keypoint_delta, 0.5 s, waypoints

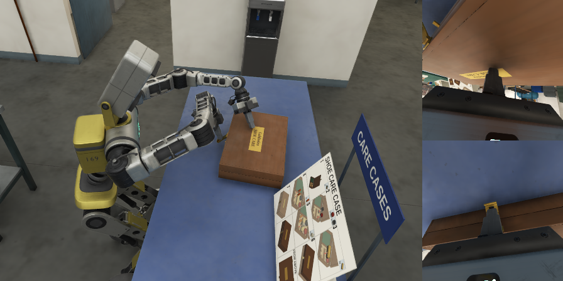R 72 980 1135, 38 92 -8, 21 0 98, 0. L 220 940 1171, 35 76 -55, 85 -1 52, 0. Base. Camera 1037, 2 66 75, 100 -3 0

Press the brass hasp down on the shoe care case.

R523514495497501495500501503 L501505500498501502498501502 B500500500
